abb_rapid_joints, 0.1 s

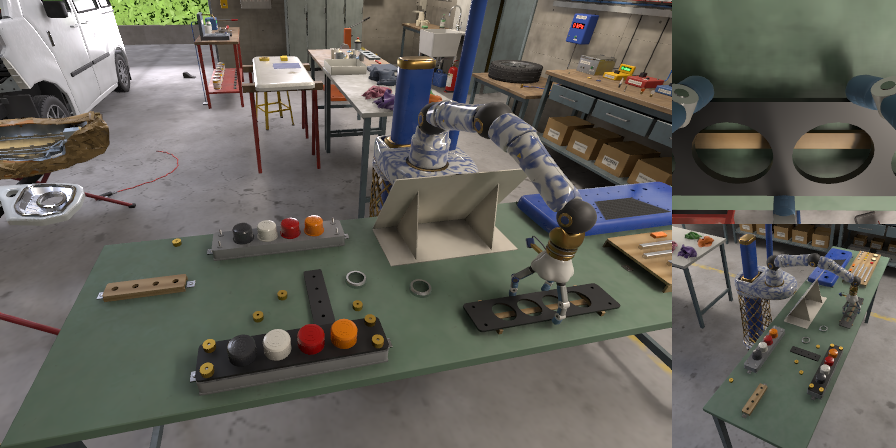R joints 1 67 15 52 -16 62 -48, 683 54 23, 0 -1 -100, 50 87 0, 106, tips 0 -58 147, 48 24 147, -60 35 147. Torso joints 584. Base. Camera 1221 -598 700, -81 17 -57, 20 98 1
MoveAbsJ [1.1,67.0,14.6,52.1,-15.6,62.3,-48.1], vmax, fine, tool0;
g_MoveTo 105.5;
Set_thumb [0.0,-58.5,147.1];
Set_index [48.4,24.4,146.9];
Set_middle [-60.2,34.9,146.9];
Set_torso [584.3];
Set_base [0.0,0.0,0.0];

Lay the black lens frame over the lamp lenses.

MoveAbsJ [1.2,66.9,14.6,52.1,-15.6,62.4,-48.1], vmax, fine, tool0;
g_MoveTo 89.8;
Set_thumb [0.0,-51.2,147.2];
Set_index [37.0,21.0,146.8];
Set_middle [-43.1,24.9,148.2];
Set_base [0.0,-0.1,0.0];
